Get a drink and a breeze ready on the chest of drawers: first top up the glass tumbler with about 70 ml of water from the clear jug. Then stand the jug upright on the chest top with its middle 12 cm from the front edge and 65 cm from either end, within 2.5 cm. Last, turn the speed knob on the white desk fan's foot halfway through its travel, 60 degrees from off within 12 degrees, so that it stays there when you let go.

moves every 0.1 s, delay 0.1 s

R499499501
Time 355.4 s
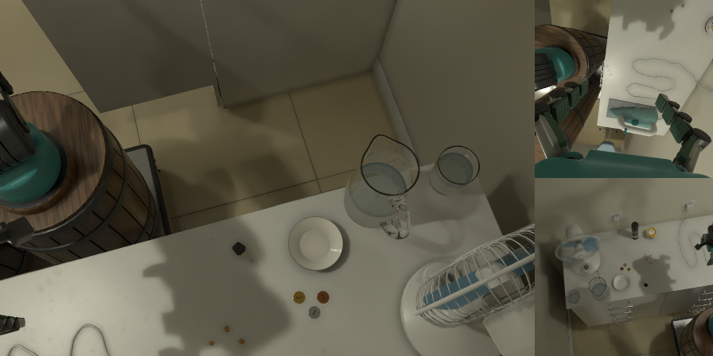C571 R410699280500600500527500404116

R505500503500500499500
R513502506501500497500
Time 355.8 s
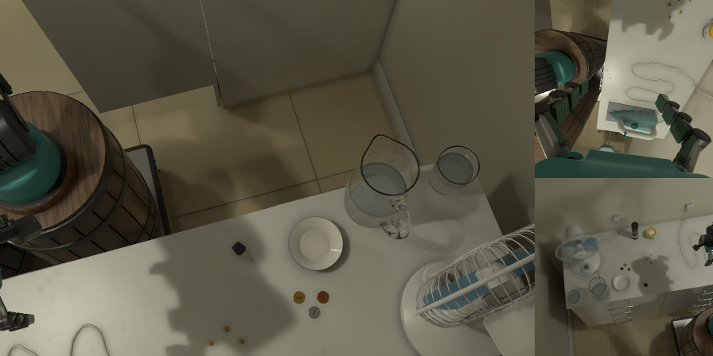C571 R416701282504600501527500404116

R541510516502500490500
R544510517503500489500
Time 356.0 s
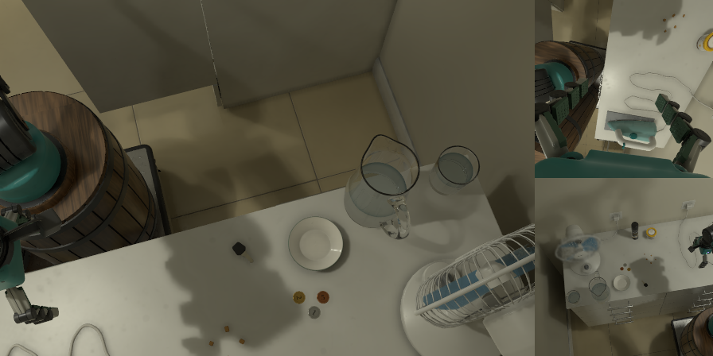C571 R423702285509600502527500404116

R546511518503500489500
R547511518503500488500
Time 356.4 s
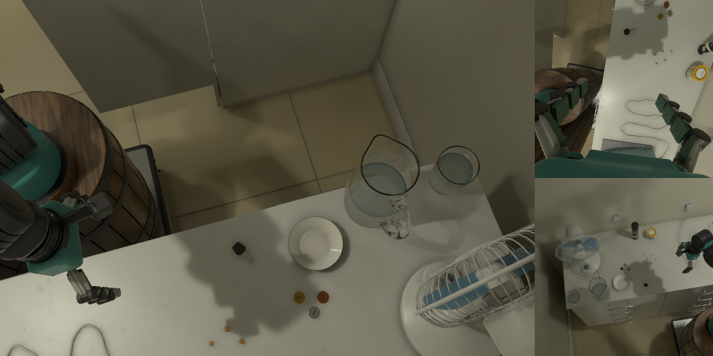C571 R443708292524597506527500404116

R546511518503500488500
R546510518503500488500
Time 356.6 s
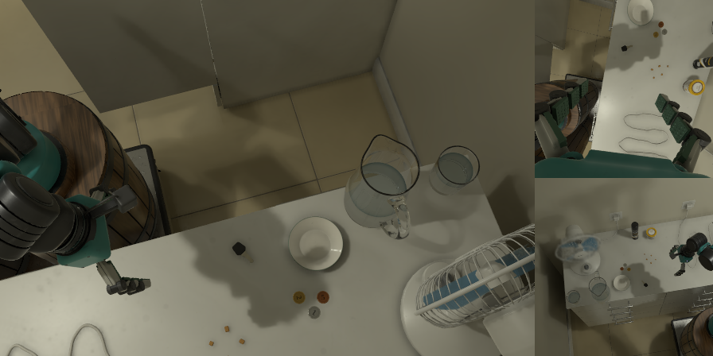C571 R454711296532594508526499404116

R546510517504501488500
R546511517504501488500
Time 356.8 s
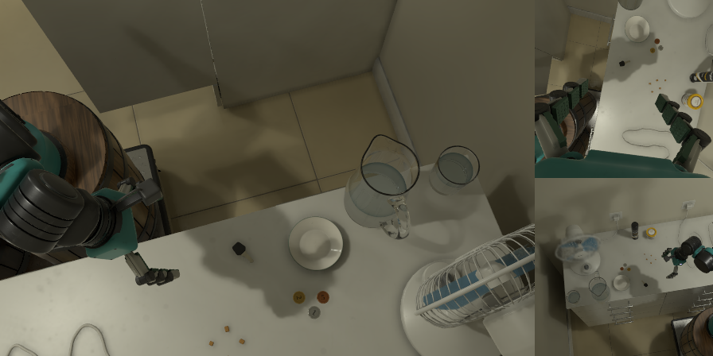C571 R464713300540591510526499404116

R546511518503500488500
R547510518503500488500
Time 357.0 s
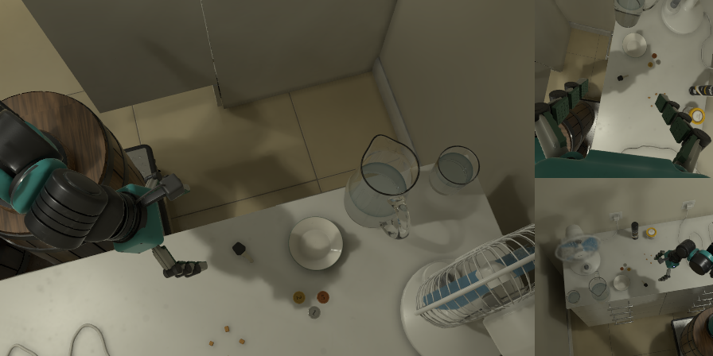C571 R474716304547587512526500403116

R546510518503500489500
R546511517503500489500
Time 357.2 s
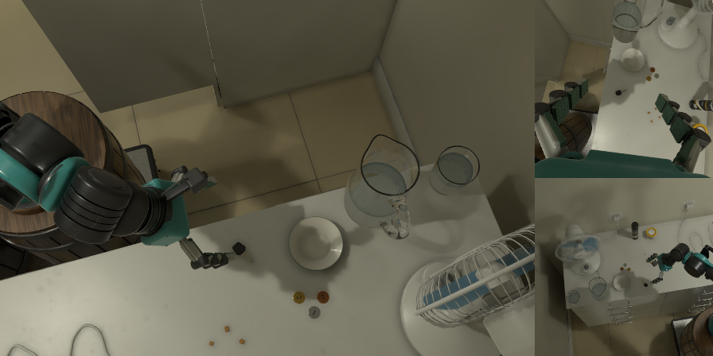C571 R485719308554583514526500403116

R546511517503500488500
R546510517503500488500
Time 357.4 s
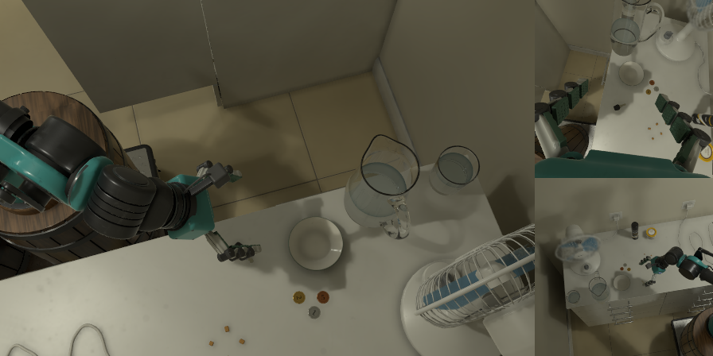C571 R495721311560578516526500403116

R546510518503500488500
R546510518503500488500
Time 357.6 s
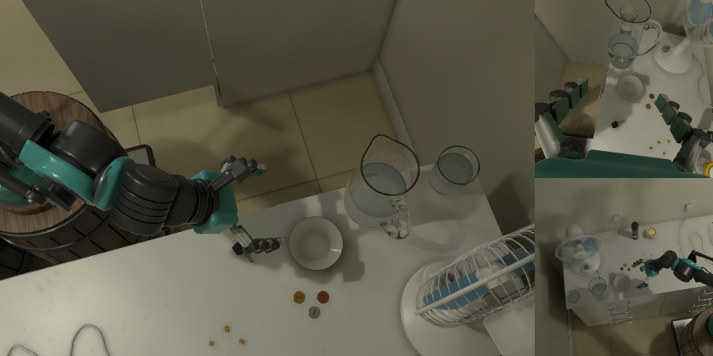C571 R505724315567572518526500403116

R546510518503500489500
R546510517503500489500
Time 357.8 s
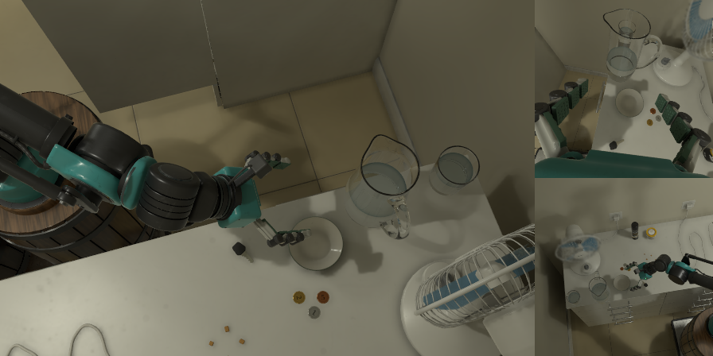C571 R516727319573566519526500403116

R543510516502500489500
R539509515502500490500
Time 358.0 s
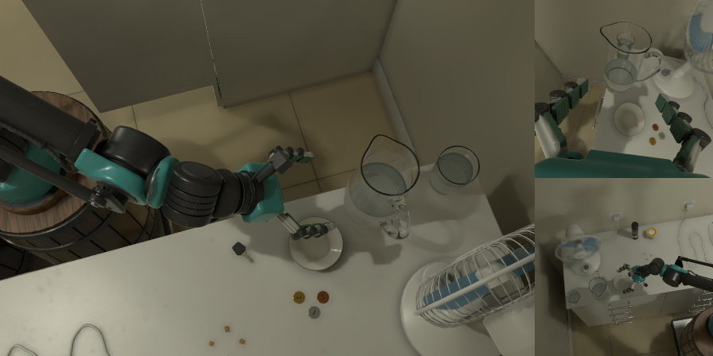C571 R526729323578560521526500403116

R532506513502500492500
R523504509502501494500
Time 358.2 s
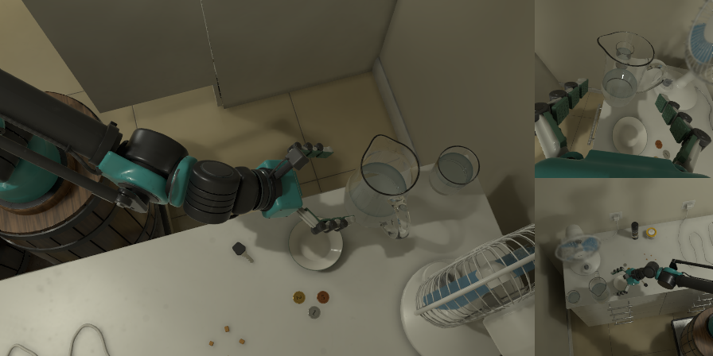C571 R534731326581554521525500403116

R513502505501500496500
hold
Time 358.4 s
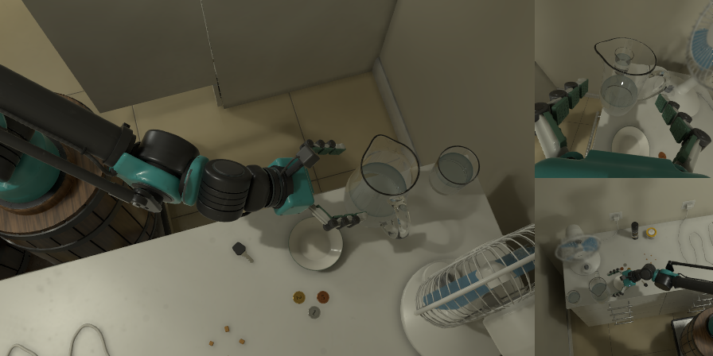C571 R539732327583551522525500403116

hold
hold
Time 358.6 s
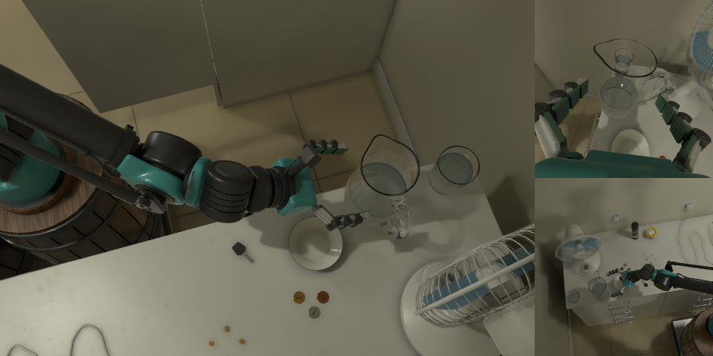C571 R539733328584550522525500403116

R499498501
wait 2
R498497501
hold
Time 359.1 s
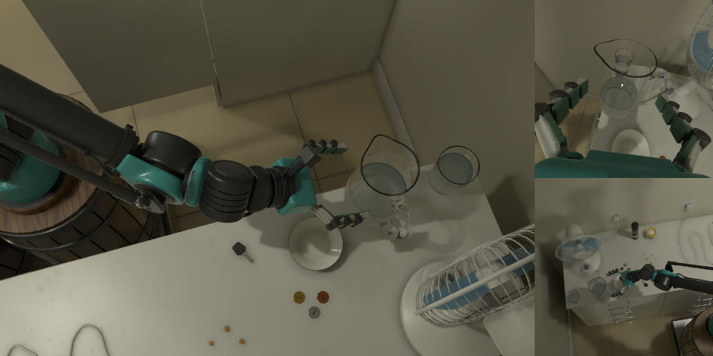C571 R539733328584550522525500403116

R499497501
hold
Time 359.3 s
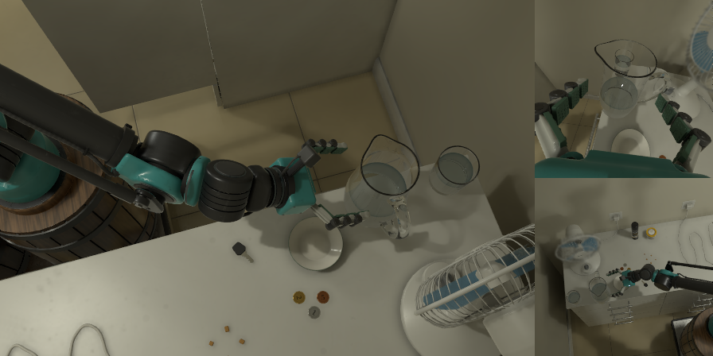C571 R539732328584550522525500403116

hold
R506504502
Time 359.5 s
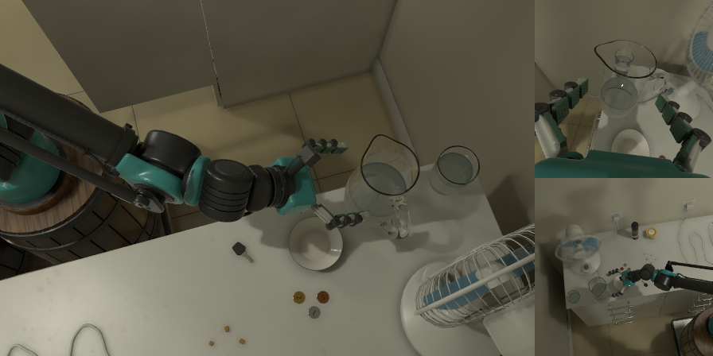C571 R539732328584550522525500403116

R514510504
R519514505
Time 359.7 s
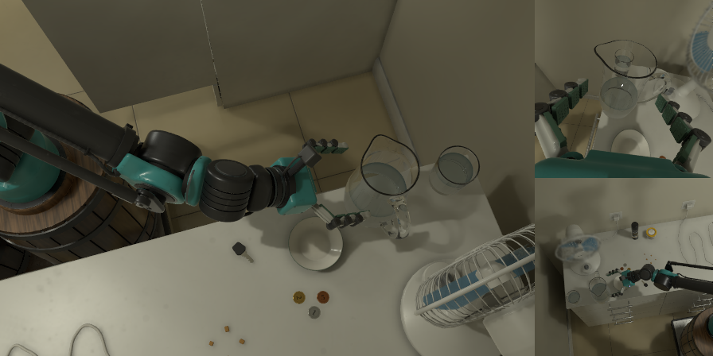C571 R540733328584550522525500403116

R521515506
R522514506
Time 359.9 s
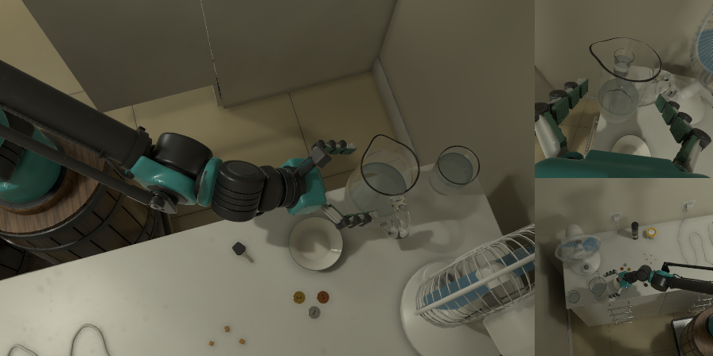C571 R545736329584550522525500403116

R521512506
R518510506
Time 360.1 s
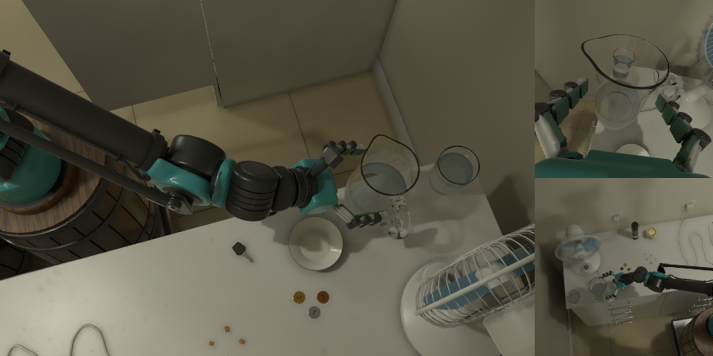C571 R550740330584550522525500403116

R514507505
R508503503
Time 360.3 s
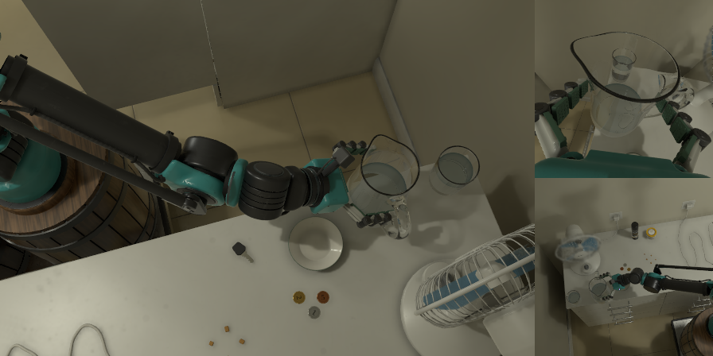C571 R554743331584550522526500403116

hold
hold
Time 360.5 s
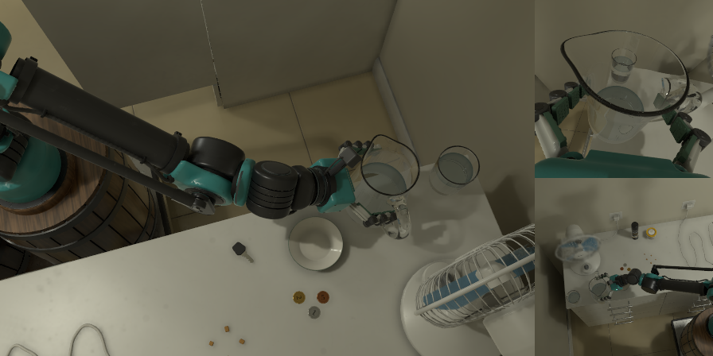C571 R557744332584550522525500403116

R498498500500501500460
R499498500500501500460
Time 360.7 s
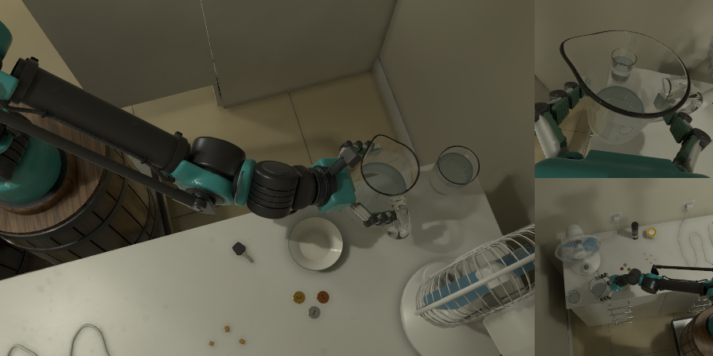C571 R557744332584550522525500403116

R499498501500500500460
hold
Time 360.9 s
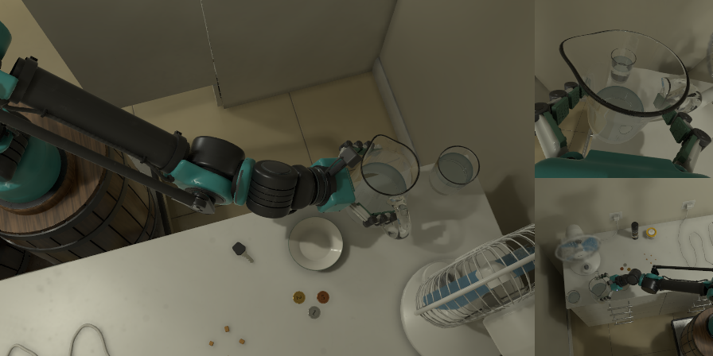C571 R557744332584550521525500403116

R499498501500500500461
hold
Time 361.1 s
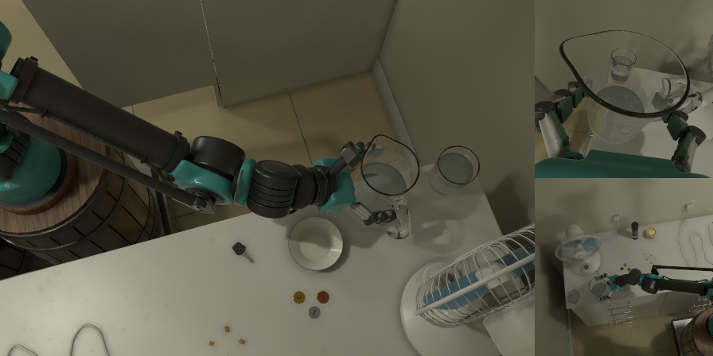C571 R557744332584550522525500403107

hold
hold
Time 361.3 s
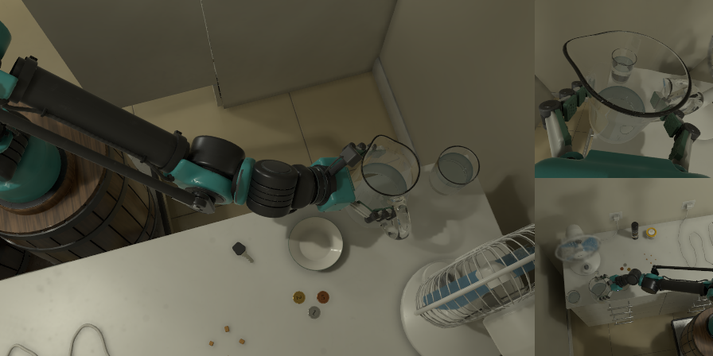C571 R556744332584550522525500403104

hold
hold
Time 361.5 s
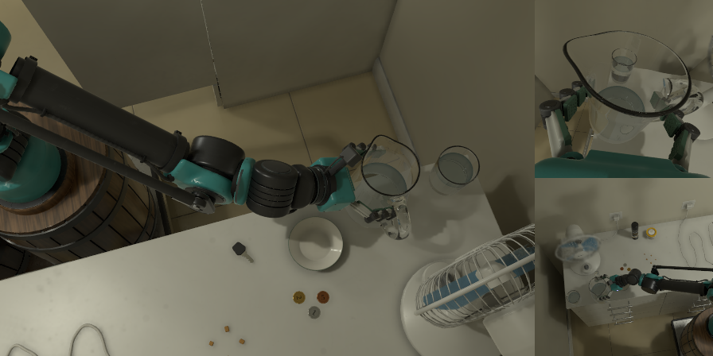C571 R556744332584550522525500403104

R500490500500502500500
R500482499499505500500
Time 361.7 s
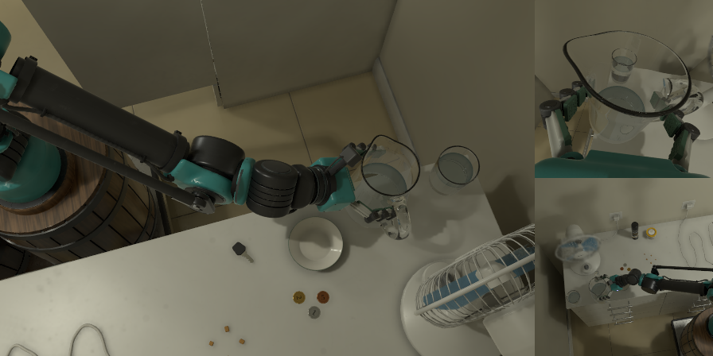C571 R556744332584550522525500403104

R500479499498509500500
R500478499498513499500
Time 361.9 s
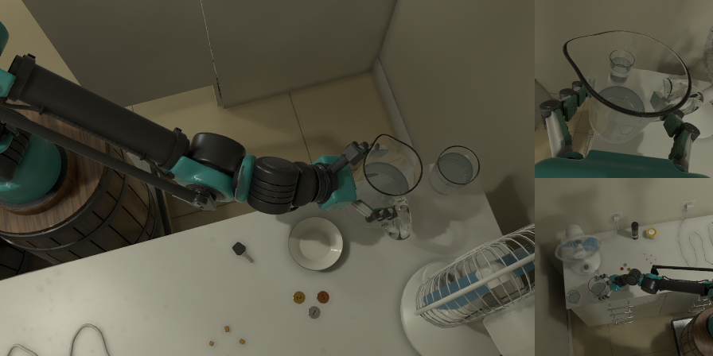C571 R557741331584551519521500402104

R502481498499516499500
R502484498498517500500
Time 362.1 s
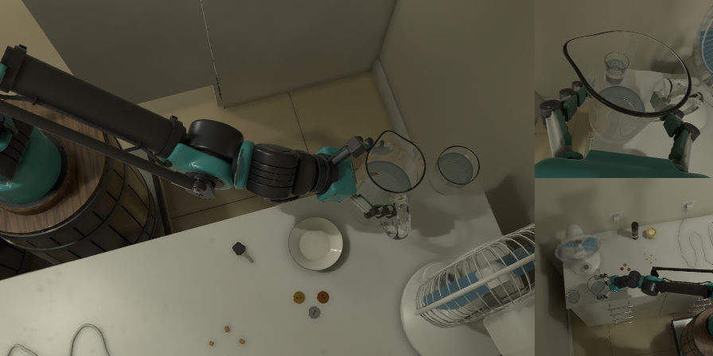C571 R558738331586551509512498401104

R503486498498517500500
R503486498497518500500
